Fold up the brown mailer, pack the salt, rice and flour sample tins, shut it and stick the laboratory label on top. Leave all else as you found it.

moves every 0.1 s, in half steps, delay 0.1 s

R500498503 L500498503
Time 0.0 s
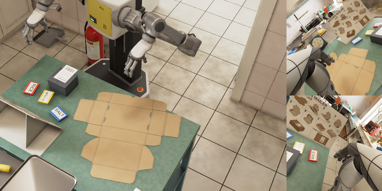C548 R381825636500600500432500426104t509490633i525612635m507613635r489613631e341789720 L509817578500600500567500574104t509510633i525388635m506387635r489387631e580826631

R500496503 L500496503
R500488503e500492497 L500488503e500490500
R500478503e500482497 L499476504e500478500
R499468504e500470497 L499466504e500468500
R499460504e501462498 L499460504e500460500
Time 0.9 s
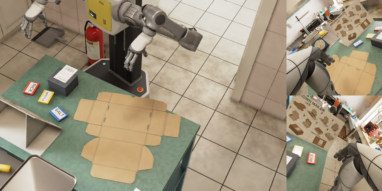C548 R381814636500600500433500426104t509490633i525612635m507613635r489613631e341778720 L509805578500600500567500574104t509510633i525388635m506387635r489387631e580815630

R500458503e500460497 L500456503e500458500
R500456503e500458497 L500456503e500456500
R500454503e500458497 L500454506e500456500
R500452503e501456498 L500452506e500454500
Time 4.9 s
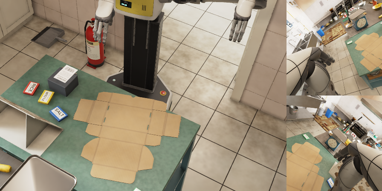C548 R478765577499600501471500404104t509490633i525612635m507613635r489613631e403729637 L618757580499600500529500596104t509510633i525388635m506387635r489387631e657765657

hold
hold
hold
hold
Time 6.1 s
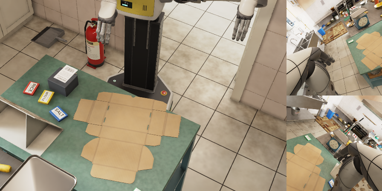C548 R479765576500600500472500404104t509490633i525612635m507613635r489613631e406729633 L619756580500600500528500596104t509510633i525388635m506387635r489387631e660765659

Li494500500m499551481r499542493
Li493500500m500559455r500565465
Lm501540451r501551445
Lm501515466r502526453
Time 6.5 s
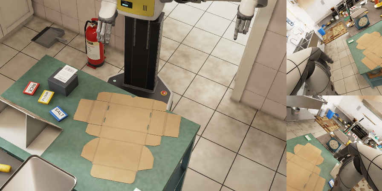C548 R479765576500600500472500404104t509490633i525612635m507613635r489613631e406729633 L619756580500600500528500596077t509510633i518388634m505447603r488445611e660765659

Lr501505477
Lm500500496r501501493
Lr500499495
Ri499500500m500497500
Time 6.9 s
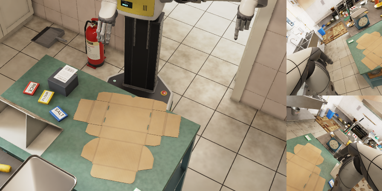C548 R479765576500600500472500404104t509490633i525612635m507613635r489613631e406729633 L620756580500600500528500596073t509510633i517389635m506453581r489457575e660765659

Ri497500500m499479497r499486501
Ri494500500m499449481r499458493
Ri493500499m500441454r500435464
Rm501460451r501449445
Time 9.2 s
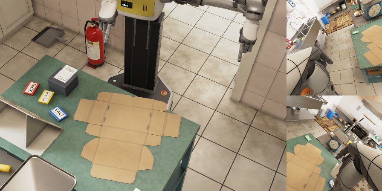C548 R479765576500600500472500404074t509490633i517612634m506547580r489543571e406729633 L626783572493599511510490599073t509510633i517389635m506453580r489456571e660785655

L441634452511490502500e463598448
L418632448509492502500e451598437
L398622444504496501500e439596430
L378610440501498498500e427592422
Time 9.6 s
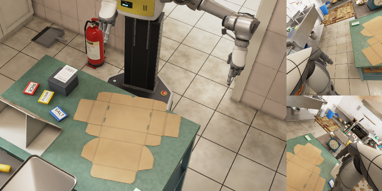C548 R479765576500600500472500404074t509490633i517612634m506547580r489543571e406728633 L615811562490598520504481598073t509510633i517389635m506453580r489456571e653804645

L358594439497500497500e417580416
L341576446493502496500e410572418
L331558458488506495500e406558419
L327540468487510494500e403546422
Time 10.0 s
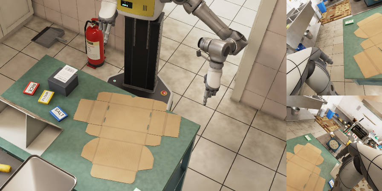C548 R479765576500600500472500404074t509490633i517612634m506547580r489543571e406728633 L588831549491598520503480598073t509510633i517389635m506453580r489456571e637820628

L331526479484512494500e405534429
L342514488483512496500e411524437
L355504497483512496500e419516447
L377496502484512497500e430510456
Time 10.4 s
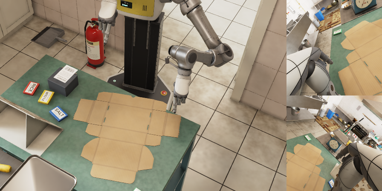C548 R479765576500600500472500404074t509490633i517612634m506547580r489543571e407728633 L554838544497599511510489599073t509510633i517389635m506453580r489456571e618827614

L400494506486510498500e442506466
L425494507489508501500e457504476
L451494508492506501500
L478496505
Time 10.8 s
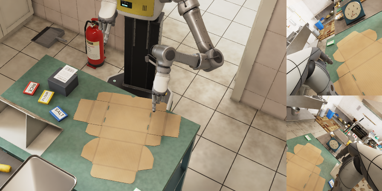C548 R479765576500600500472500404074t509490633i517612634m506547580r489543571e407728633 L533838543500600502517498599073t509510633i517389635m506453580r489456571e606828606

hold
hold
hold
hold
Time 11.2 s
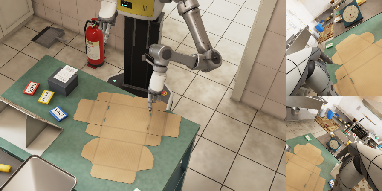C548 R479765576500600500472500404074t509490633i517612634m506547580r489543571e407728633 L530838544500600500518500598073t509510633i517389635m506453580r489456571e604829605

L499496504
L498494506
hold
hold
hold
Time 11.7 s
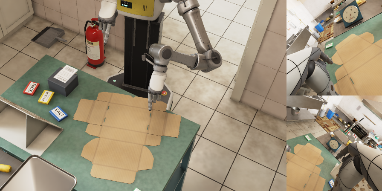C548 R479765576500600500472500404074t509490633i517612634m506547580r489543571e407728633 L530837544500600500518500598073t509510633i517389635m506453580r489456571e604829605

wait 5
R499500504
R506504505502500494500
R519510508506500484500e497514495
R534518513509502474500e495520493
R548526518514504462500e492528491
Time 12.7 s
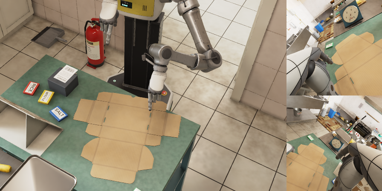C548 R482766577507600503472505404074t509490633i517612634m506547580r489543571e406729633 L530837544500600500518500598073t509510633i517389635m506453580r489456571e604829605

R561528524522506450500e490540487
R573522528529510438500e486548485
R583512532538516428500e485556484
R589496534547524417500e480564486
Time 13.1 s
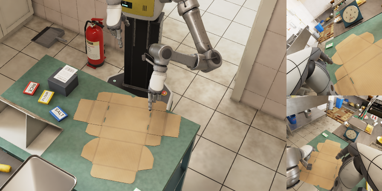C548 R497771582542589517473531409074t509490633i517612634m506547580r489543571e405736631 L530837544500600500518500598073t509510633i517389635m506453580r489456571e604829605

R590478530557532409500e480574486
R584454519570540402500e479584487
R567432499583546397500e481590489
R540416469597554393500e475598495
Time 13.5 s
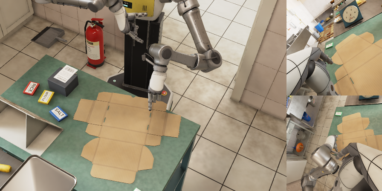C548 R518763587589535528489578438074t509490633i517612634m506547580r489543571e402748628 L530837544500600500518500598073t509510633i517389635m506453580r489456571e604829605

R508412433611560392500e479604497
R471424396624562393500e480610502
R432450361636562393500e484616507
R396494335648564392500e484616513
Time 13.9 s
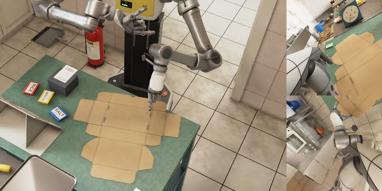C548 R518744569589459482543590505074t509490633i517612634m506547580r489543571e398766627 L530837544500600500518500598073t509510633i517389635m506453580r489456571e604828605

R377552327655562393500e489616516
R397604341659556397500e506604508
R452646375663548402500
R509680416663542411500
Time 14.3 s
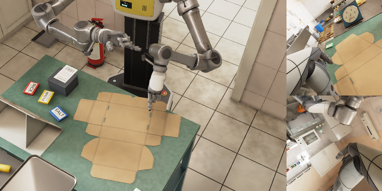C548 R495757532536478409593506535074t509490633i517612634m506547580r489543571e396785630 L529837544500600500518500598073t509510633i517389635m506453580r489456571e604829605

R544706458660540421500e556554477
R551714496651544434500e557552480
R531690516628546455500e553550485
R491634513595546478500e545546491
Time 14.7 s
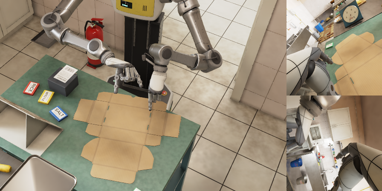C548 R502802525521564426581446476074t509490633i517612634m506547580r489543571e406796626 L530837544500600500518500598073t509510633i517389635m506453580r489456571e604829605

R461590509566540496500e538544496
R450568512553532506500e534544500
R453562521548524509500e534542500
R460560531546516511500e533538502
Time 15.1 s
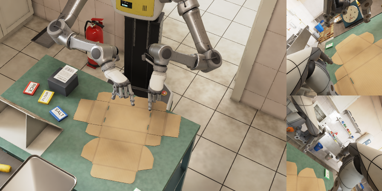C548 R494822528508591459567464435074t509490633i517612634m506547580r489543571e413806625 L530837544500600500518500598073t509510633i517389635m506453580r489456571e604829605

R467552538542510510500e530532502 L500498503
R475542542539506507500e524526502
R478536541533504505500e521524503
R482528537527502505500e520518501
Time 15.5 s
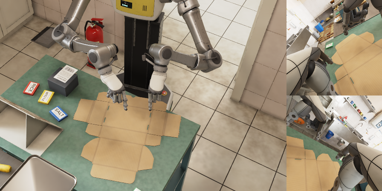C548 R488833536502599486564488424074t509490633i517612634m506547580r489543571e418813626 L530837544500600500518500598073t509510633i517389635m506453580r489456571e604829605

R485522530523500504500e516512500
R493512520516498503500e513504498
R497504513
hold
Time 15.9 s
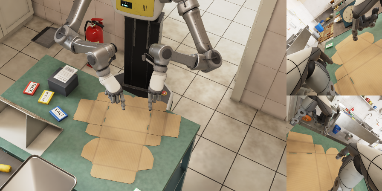C548 R486837541500600500564499423074t509490633i517612634m506547580r489543571e420817627 L530837544500600500518500598073t509510633i517389635m506453580r489456571e604829605

hold
R497498503
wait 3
R498496506
hold
hold
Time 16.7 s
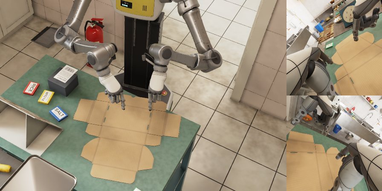C548 R486837542500600500564500423074t509490633i517612634m506547580r489543571e420817627 L530837544500600500518500598073t509510633i517389635m506453580r489456571e604829605

hold
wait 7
R499504504t501505501i500492502 L499508502t501495501i500503501
R499512504t501508501i499488502 L499518502t501493501i499506501
R499520502t502510500i500486501 L497528503i499509500
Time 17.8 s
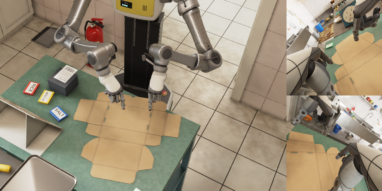C548 R486838542500600500564500423072t509491633i517611634m506547580r489543571e420817627 L530838544500600500518500598071t509509633i517390635m506453580r489456571e604829606

R499522502t502510500i500488499 L499532504t501496500i500503500
R497524503t502510499i500490495 L499538504t500497500i500502500
R499524504t502510496i500496497 L500540503t500497500i500502500
R500524503t502508496i500496495 L500540503t500499500i500502500
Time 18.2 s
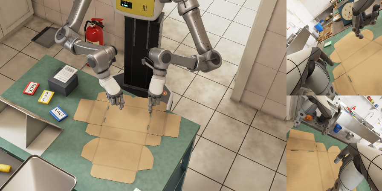C548 R486842542500600500564500423050t511504634i517593634m506547580r489543571e420819629 L530845544500600500518500598061t510502634i516397636m506453580r489456571e605832608

R500524503t501505496 L499540502t500488501i500512501m500500498r500500498
R497522503t500503500i500496499 L497536503t500499500i500500499m500501500r500501500
R497520503t500508499i500492499m500500498r500501498 L497532503t500495500i500505500m500501500
R499516502t500500499i500499500m500499500r500500501 L499526504t499504499i500494499m500500501r500500501
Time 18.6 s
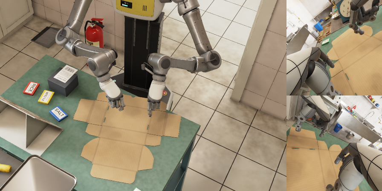C548 R486848542500600500564500423039t513513630i517588629m506547580r489543571e421822630 L530853544500600500518500598049t511495635i516405636m506453579r489456570e605836612

R500516503t500503499i500497499m500499499r500500499 L500524503
R499514504501502498500t500505499i501495499m500500497r500500497 L500520503
R499512504t500498499i500503500m500500501r500500501 L499516502
Rr500500502 L497508503
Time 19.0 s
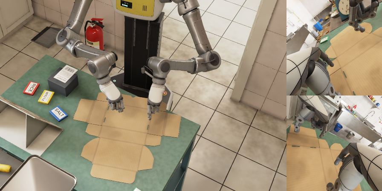C548 R486851542500600500564500423031t514517629i517583629m506547578r489544569e421824631 L530859544500600500518500598055t511498634i516400635m506453580r489457571e605838614

hold
hold
hold
L499516502
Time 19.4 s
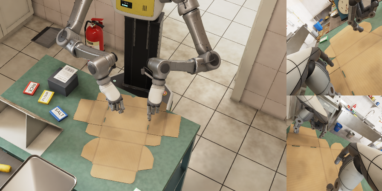C548 R486852542500600501563500423038t513513628i516588629m506547580r489544571e421824631 L530860544500600500518500598056t511498634i516400635m506453580r489456571e605838615

L499534502e501508508
L500550503e501512514
L502554501
L500552503
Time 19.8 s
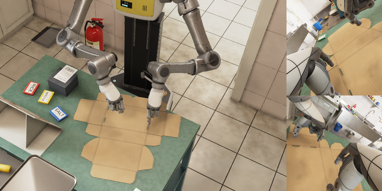C548 R486852542500600501563500423038t513513628i516588629m506547580r489544571e421824631 L530868544500600500518500598056t511498634i516400635m506453580r489456571e606840617

L499542502
L499534504
L499524504
L499512502
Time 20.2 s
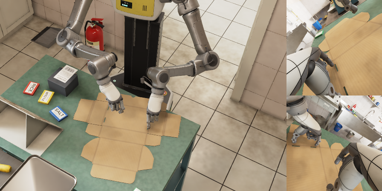C548 R486852542500600501563500423038t513513628i516588629m506547580r489544571e421824631 L530876544500600500518500598056t511498634i516400635m506453580r489456571e605843620

L499504502
hold
hold
hold
L499502502
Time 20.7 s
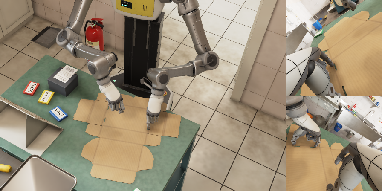C548 R486852542500600501563500423038t513513628i516588629m506547580r489544571e421824631 L530878544500600500518500598056t511499634i516400635m506453580r489456571e605844621

hold
L500504503
L506504500501502498500
L514506493501506498500
L522506487500508500500
L527506484500510500500
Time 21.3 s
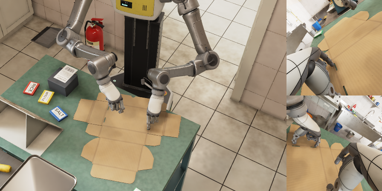C548 R486852542500600500563500423038t513513628i516588629m506547580r489544571e422824631 L531878543500600500520500598056t511499634i517400635m506453580r489456571e606843621

L526506485501510498500
L522506487501510498500t500498500
L515506492
L511506496
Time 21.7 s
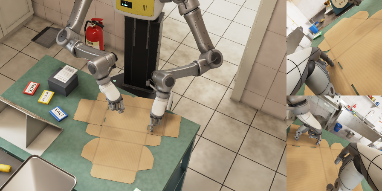C548 R486852542500600500563500423038t513513628i516588629m506547580r489544571e422824631 L535878540500600499527501596057t510500634i517400635m506453580r489456571e610840620

Lt500498500i498500500
hold
hold
R499510502 L502482501t501495500i500505500
R499524502 L503460497500504500500t501492499i500508499
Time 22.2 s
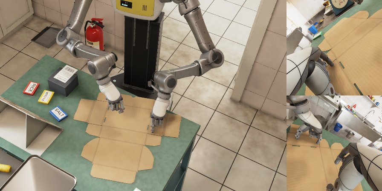C548 R486852542500600500563500423038t513513628i516588629m506547580r489544571e422824631 L536878539500600500528500596057t510499633i516399635m506453580r489456571e611840620

R500534503 L504452477500516503500t502490495i500510495
R500538503 L508464460500530506500t502490492i500510492
R500544503 L510478448499536507500t502490490i500510490
R499548504 L511490444498538509500t502490493i501510493
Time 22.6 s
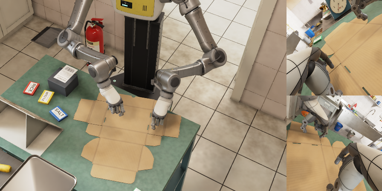C548 R486858542501600501563500423038t513513628i516588629m506547580r489544571e422827632 L537871535499600500538500593039t513487629i516411631m506453580r489456571e614834617

R499546504 L511496444499538510500t501492499i501503500
R500542503 L513494442499538510500t500489500i501510499m500500497r500500498
R499538502 L513494442498538509500t499504501i500501499m501500500r500501500
R499532502 L511496444498538509500t500504498m500500501r500500501
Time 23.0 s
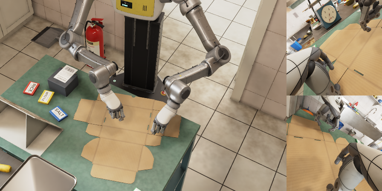C548 R486868542500600501563500423038t513513628i516588629m506547580r489544571e424831635 L539870523493600501561503579024t515476624i517420626m506453580r489456571e615825610

R497528503 L511502447498538509500t500504498i500498499r500500501
R499524504 L510508451498534509500t500498499i500501500
R499518504 L506516468498522506500t501496500
R500514503 L500522487t500492499i501508498m500500498r500500498
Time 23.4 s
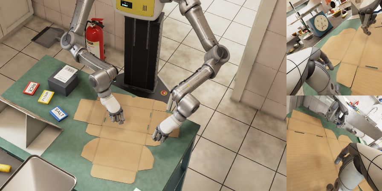C548 R486875542500600501563500423038t513513628i516588629m506547580r489544571e425833636 L542871512488599503579508560026t515479622i517422623m506453580r489457571e610818602

L499516502t500499500i500501500m500500499r501500500
L499504504i500499500m501500500r500500501
Lm500500501r500500501
L500496503500500500500t500501500
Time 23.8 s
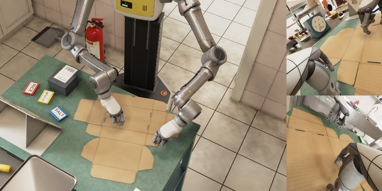C548 R486877542500600501563500423038t513513628i516588629m506547580r489544571e426834637 L542875510487599503582509557021t515476622i517424623m507453579r490457571e607819600

Li500499500
hold
R499500502
R497504503
R499510504 L497498503
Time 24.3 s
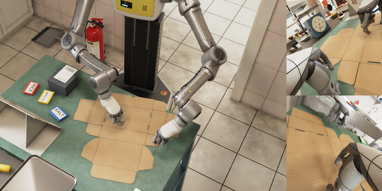C548 R486877542500600501563500423038t513513628i516588629m506547580r489544571e426834636 L542875510487599503582509557023t515477622i517422623m506453580r489457571e607819600

R500512503
R500512503
R499512502
R497516503
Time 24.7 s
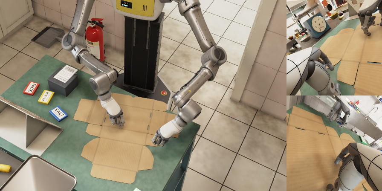C548 R486879542501600500563500423038t513513628i517587629m506547580r489544571e426834637 L542875510487599503582509557023t515477622i517422623m506453580r489457571e607819600

R497518503
Ri499502501
hold
hold
L497494500
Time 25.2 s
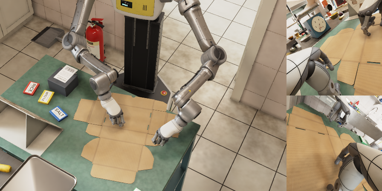C548 R486879542501600500564499423038t513512627i516587629m506547580r489544571e427834637 L542875510487599503582509557023t515477622i517422623m506453580r489457571e607819600

R496520505 L494492500
R496524505t500502501i499503501 L492510501497500500500
R496528505i499504501 L490532502
R497532503t500502502i500504501 L492538501500500500500
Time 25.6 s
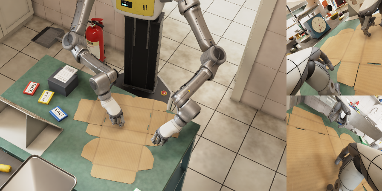C548 R486879542501600500564499423038t513513627i516587629m506547580r489544571e427834637 L541876510486599502582510557023t515477622i517422623m506453580r489457571e606819600

R497534503 L492526501
R496536505 L490514499
R496538505t501503502i500505502 L489506501
Rt501504502 L484500500
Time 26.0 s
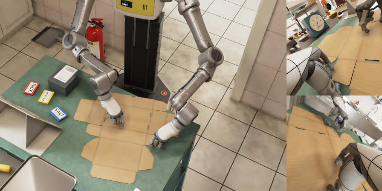C548 R486879542500600500564500423038t513512627i516587628m506547580r489544571e427834636 L539881511486599502582510557023t515477622i517422623m506453580r489457571e604822600

Ri500506502 L483498501
Rt501505501
Rt501506501 L492498501
Ri500507502 L493488502t501496500
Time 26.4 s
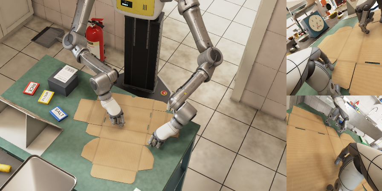C548 R487879542500600500564500423038t513512627i516586628m506547580r489544571e427834636 L538880511487599502582510557025t515479622i517422623m506453580r489457571e603822600

Ri500508502 L490476502
L486464501t501495499
L480458502t501494499
Ri499509502 L475456505t502492498
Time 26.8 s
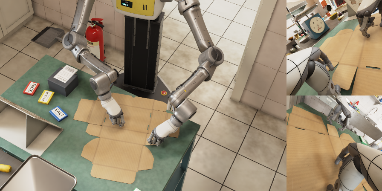C548 R486879542500600500563499423038t513512627i516587628m506547580r489544571e427834636 L537875511487599502582510557027t514481623i517422623m506453580r489457571e604820600

L469462505
Rt501505501 L462468507t502491498
L458476506t502491499
Ri500509503 L452492507t502491499
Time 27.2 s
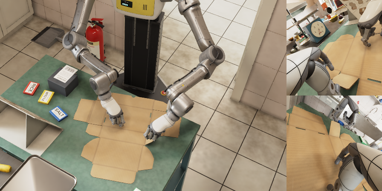C548 R486879542501600499564499423038t513512627i516587628m506547580r489544571e427834636 L531867512487599502582510557025t515479621i517422623m506453580r489457571e604818598

L449510507t502491500
Ri500510503 L444522510t501491501
Ri499510502 L441532510
R499540502 L445544509t500498503e472520499
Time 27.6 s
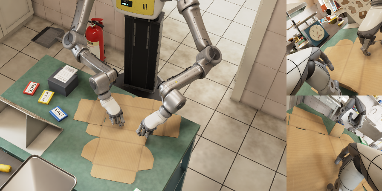C548 R486879542501600498564498423037t513514627i516588629m506547580r489544571e427834637 L522864514487599502582510557015t517469618i517422623m506453580r489457571e600818597

R500542500 L458550503t499504504
R499542502 L461532503t499505503
R497540503 L466522505t499505502
R496538505 L469522505t499505502
